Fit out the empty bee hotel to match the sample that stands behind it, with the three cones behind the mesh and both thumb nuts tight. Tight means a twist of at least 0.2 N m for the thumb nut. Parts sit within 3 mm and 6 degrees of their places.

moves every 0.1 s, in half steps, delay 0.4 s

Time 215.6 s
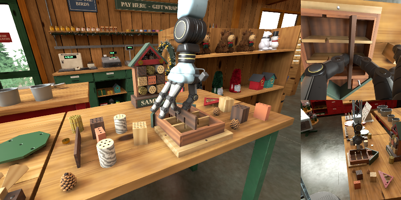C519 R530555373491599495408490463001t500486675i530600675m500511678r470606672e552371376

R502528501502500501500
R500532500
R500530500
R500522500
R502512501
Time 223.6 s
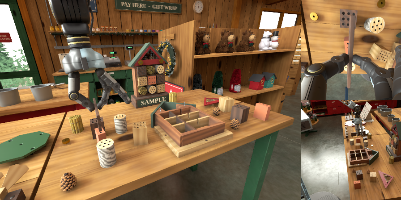C519 R458540356506600503591494541001t500486675i530604673m500510677r470601674e498399276

R633502533499502497500i500494503r500497501e507470548
R632502535i500494503e508472555
R632502535i500494503r500497501e511476565
R633504533501502498500e513478570
R632502535e514480572
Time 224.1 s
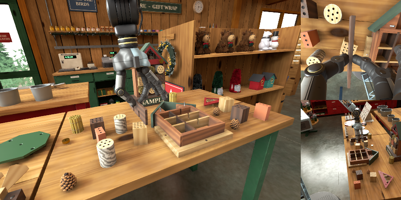C519 R491541365506600503591494540001t500486675i530601673m500510677r470598675e500388284

R633502533e515488575
R621510531498502499500e514504574
R603522528e510520566
R568532518501502498500e505532547
R533538509501502498500e500534528
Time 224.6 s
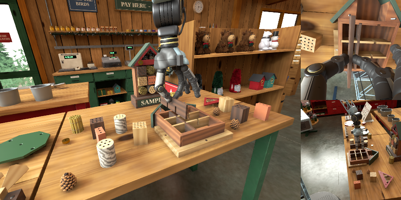C519 R525541374506600503592493539001t500486675i530595676m500510677r470595676e503381301

R509530499
R501516498
hold
hold
hold
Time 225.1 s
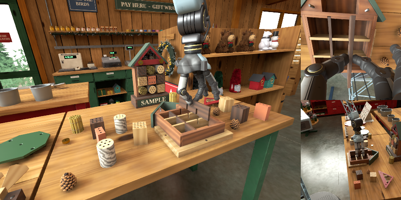C519 R543548378507600502592493538001t500486675i530595677m500510677r470595676e505385316

R502502501504500500500
R504504501508498501500
R503504499508498501500
R503502499506500500500
R502504501
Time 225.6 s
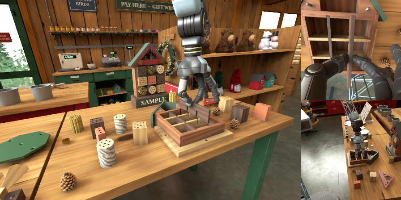C519 R543549378507600502592493537001t500486675i530595677m500510677r470595676e505387316

R502508501502500501500
R500508500
R501508498
R501504496
R502504494
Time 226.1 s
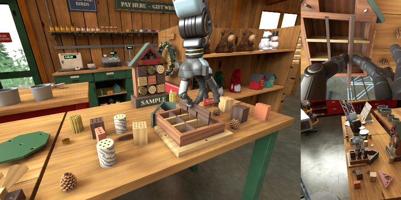C519 R544550379507599508592491537001t500486675i530595677m500510677r470595676e504388314

R501504496498500499500
R500506500496500499500
R500508504494500498500
R500508506494500498500
hold
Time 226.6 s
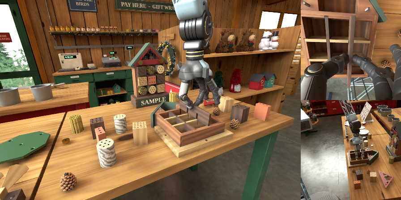C519 R544552378506599508592491538001t500486675i530595677m500510677r470595676e504390314

R497502501498500499500
R498500499
R500500500
hold
R500506500
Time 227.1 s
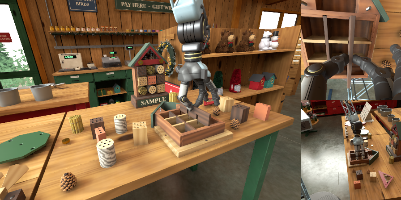C519 R544554379508600504592491538001t500486675i530595677m500510677r470595676e504391317

R500518500
R500526500
R500526500
R502526501
R502530501e499534504
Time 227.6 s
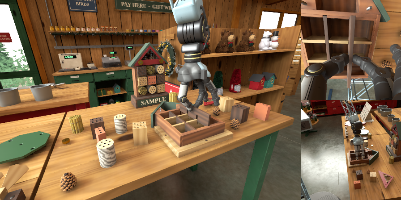C519 R544554378508600504592491538001t500486675i530595677m500510677r470595676e504391317

R500532500
R500526500
R500516500
hold
hold
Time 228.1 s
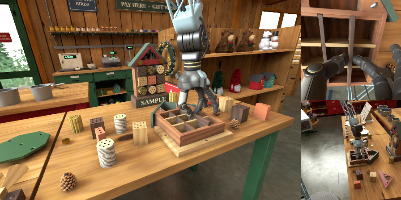C519 R544562379508600504592491538001t500486675i530595677m500510677r470595676e504397318

hold
R500498500t500516493m500476488
Rt500505498m500491497
R500498500t500499500m500500501
Rm500501500
Rt500500499
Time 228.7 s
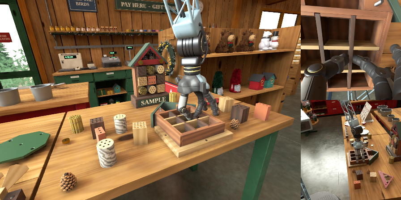C519 R544565379508600504592491538001t500486675i530595677m500510677r470595676e504401319

R500496500t500500499m500500499
R500476500t500497500m500502499
R504452500t500492500i500510495m500508499r500510495
R515424500499502502500t500488501i500517491m500512500r500519489e507434494
R537414500498508506500t500487501i500519489m500513501r500520488e514426508
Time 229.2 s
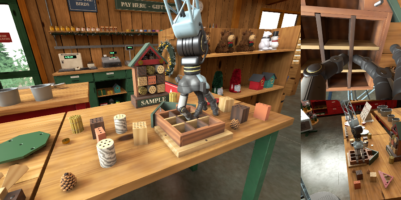C519 R544565379508600504592491538006t500484675i530595677m500513678r470595676e504401319

R576438498497518512500t500488501i500516489m500512501r500518488e521452539
R615478496497528518500t500488500i500512491m500511500r500511492e529496578
R637502496496532522500t500491500i500510492m500510500r500508494e536532605
R639506497496532522500m500506500e547544620
R631508496494530521500i500503497e555548623
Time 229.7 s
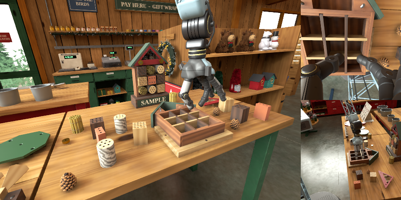C519 R548549378505600504594494535031t500472676i530612667m500525678r470614665e505389318

R616510494493528519500r500501499
R581518496495520513500i500501499
R546522499497510507500i500504496
R519518497
Ri500504496
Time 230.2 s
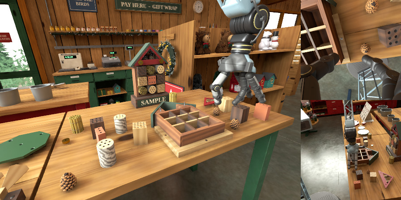C519 R580549377488599501599512509051t500461676i530623659m500536678r470624658e515394342

hold
Ri500504496
hold
R498508499500504500500t500502500i500503497m500498500
R500524500500510500500t500505499i500501499m500492499r500498502
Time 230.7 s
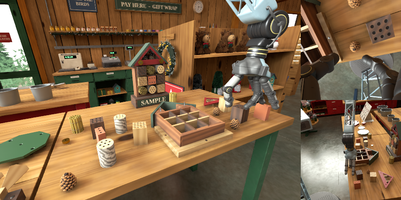C519 R589553376483599500599517502052t500461676i530622659m500536678r470624657e523401356

R501544498500518500500t500502500i500503497m500498500r500500499
R503560499500522500500i500505496m500501500e507550514
R501564496500520500500
R501562498501512498500i500503497r500502499
R501552498501506498500r500500501
R500542500r500500501
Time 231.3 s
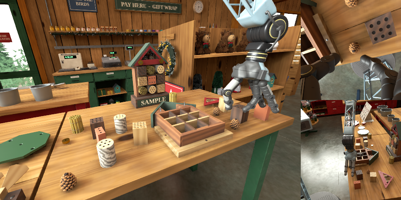C519 R589557376484599501599516496044t500464676i530621660m500531678r470623658e524404357

R500528500
hold
hold
hold
Rr500502498
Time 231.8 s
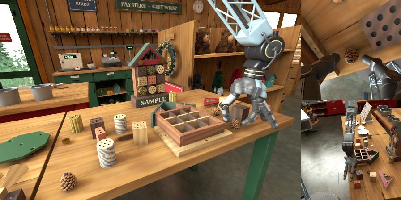C519 R589572376484599502598516485048t500463676i530625657m500534678r470625657e525416360

Rt500502500m500499500
Rt500505500m500495500
Rt500505500r500502498
Rt500505500m500495500
Rt500505500m500495500r500502498
Rt500505500m500495500
Rt500505500m500495500
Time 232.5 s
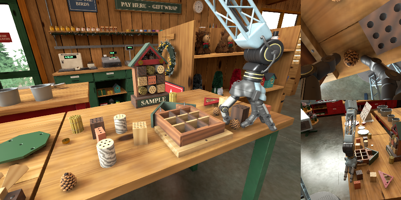C519 R589573376484599502598516486043t500466676i530625657m500532678r470623659e525417359

Rt500502499m500498499
Rt500505498i500496503m500492497r500500499
Rt500508497i500493506m500487495r500496503
Rt500509497i500492506m500485495r500493506
Rt500509497i500492506m500486496r500494505
R500496500i500492506r500495503
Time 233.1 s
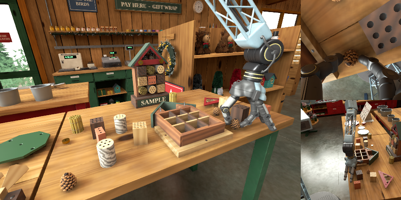C519 R589573376484599502598516486033t500471676i530624657m500527678r470622660e525417359

R500478500i500492505r500496503
R500454500i500492505r500498502
R500420500i500492505
R497398501i500492505e490408483
R480390512499502497500i500492504r500498501e485388468
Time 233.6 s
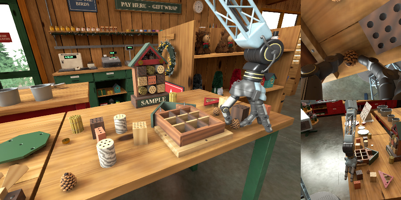C519 R589573376484599502598516486031t500472675i530613666m500526677r470609670e525417359

R455404521497502492500i500491504r500496502
R420440539496502488500
R395478549494504483500i500496502r500495502e484424448
R389500553495504481500r500495503e484450455
R394504550497504481500r500494503e483470461
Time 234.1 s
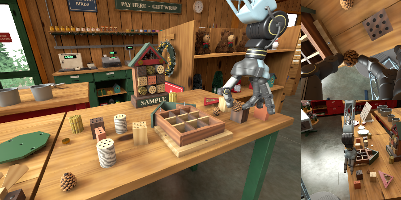C519 R587551377486599503598515485031t500472675i530600673m500526677r470607671e523398356

R404502546498504482500e481490462
R407502545498504484500e468512451
R408504543498502484500r500497501e460534443
R405504544498502484500e453556434
R401504549498504482500
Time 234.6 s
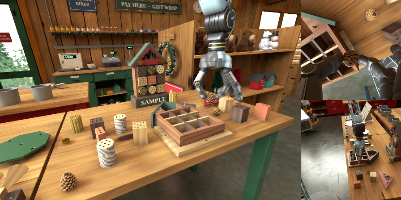C519 R563546389500600499598500481031t500472675i530595676m500526677r470599675e520380345

R401508549498506482500
R404516546498504482500
R426526535499504487500
R460534521e493560495
R489534506e500538506
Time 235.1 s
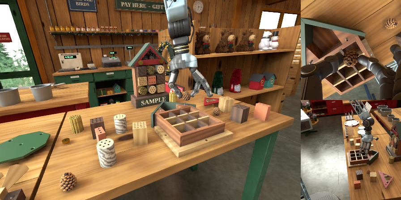C519 R539547401515599496596485478031t500472675i530595676m500526677r470595676e510390331

Re500516504
R500506500
hold
hold
R503514499
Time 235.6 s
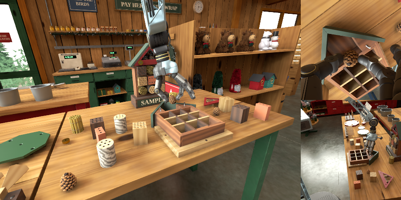C519 R526554406523597494594477476031t500472675i530595676m500526677r470595676e506407326

R503528499t500507498m500489497r500499500
R503540499t500505499m500491498
R501540503t500504499m500492498
R500536500i500502500m500493498r500502499
R503528499t500503499i500504498m500494498r500505498
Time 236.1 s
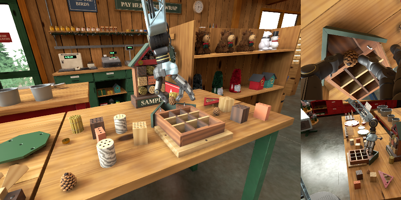C519 R527556406522597495595478476031t500472675i530595676m500526677r470595676e506408326

R498514499i500506497m500495499r500507497
Ri500506497r500507497
Ri500506497r500507497
Ri500506497m500495499r500506497
Rt500503500i500505497r500504497
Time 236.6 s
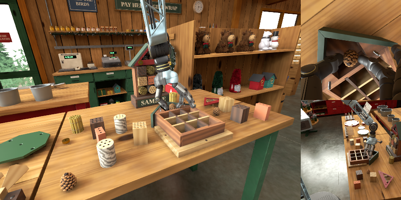C519 R527564406522597495595477476032t500472676i530597675m500526678r470596675e507415328

Rt500501500i500501499m500498500r500500499
Rt500500499i500497502m500499500r500498501
Rt500499500m500501500
hold
Rt500499500m500501499r500499501
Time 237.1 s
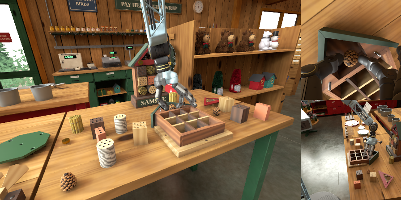C519 R527565406522597495595478476032t500471676i530606671m500527678r470606671e507415328

Rt500498500m500501500
Rt500494500i500501499m500505500r500501500
Rt500489500i500511493m500508500r500510493
R500500500t500488500i500515490r500514490
Rt500487500i500516489m500507500r500514490
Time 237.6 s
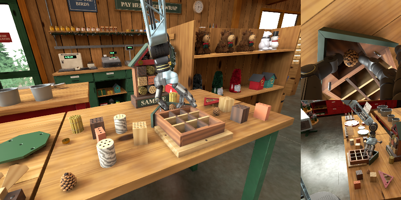C519 R527565406522597495595478476035t500470676i530603673m500529678r470604672e507415328

Rt500487501i500511491m500509501r500511491
Rt500487501i500507494m500511502r500507494
Rt500488501m500513502r500505496
Rt500487501i500503498m500515502
Rm500517503
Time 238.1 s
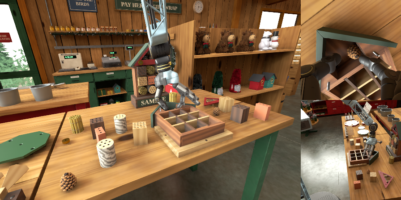C519 R527565406521598495595478476040t500466675i530617664m500529677r470617663e507414329

Rt500487502m500518503
Rt500486502m500520503
Rm500522503
R497502501499500497500t500486501m500523503
Rt500485501m500525503
Rm500527503
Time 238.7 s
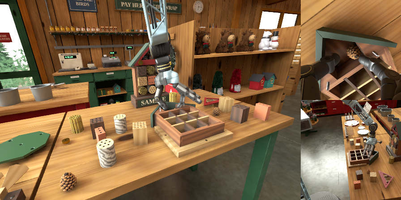C519 R527564406521598495595479476042t500464675i530625657m500528676r470625657e507414329

Rt500484501m500528503
Rm500530503
Rm500532503
Rt500483502m500533503
Rm500535503
Rt500482501m500536502
Rt500481501m500537502
Rm500539502
Rt500480501m500540501
Rm500542501
Rt500479501m500543501
Rm500544501
Rt500478500m500546500
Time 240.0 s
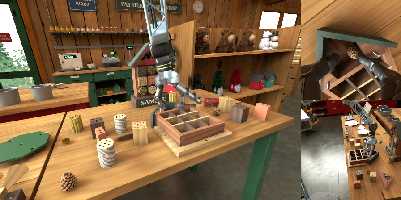C519 R527564406520598496595480477043t500464676i530625657m500530677r470625657e507413329

Rm500547500
Rt500477500m500549499
Rm500550499
Rt500476501m500551499
Rm500552498
Rt500475501m500553498
Rt500474500m500554497
hold
Rt500473500
hold
Rt500472500
hold
Rt500471500
hold
Rt500470500
hold
Rt500469500
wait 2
Rt500468499
R500492500
R500472500t500468499
R504440501497496492500t500469499
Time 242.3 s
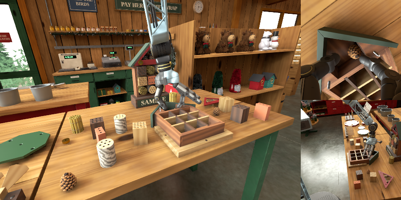C519 R527564406519598496595481477044t500463676i530625657m500530677r470625657e508412330

R510410502496490494500e492450477
R517416500493472497500t500481499m500510499e498438484
R533452502487450499500t500508501m500468502e510448513
R548486504485436500500t500523501m500461502e519464538
R553498506484432502500t500525501m500472500e525466546
R552502504483430504500t500517500e528468550
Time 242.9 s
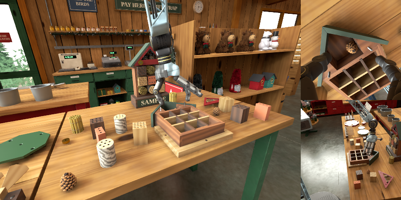C519 R528554407520598496596480480114t500439676i530625657m500576677r470625657e507404328

R549500502483430506500
R551502503485430505500m500497500
R552502505487430506500
R551502503485430505500m500499500
R550500505484430507500
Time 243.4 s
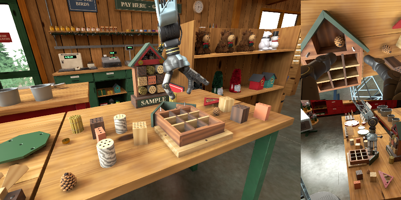C519 R538548407520598495593483533059t500456677i530625657m500539678r470625657e512393336

R550502505484430507500e550468559
R552500505486430507500
R551502503487430506500
R552500505487430506500
R552502504487430506500
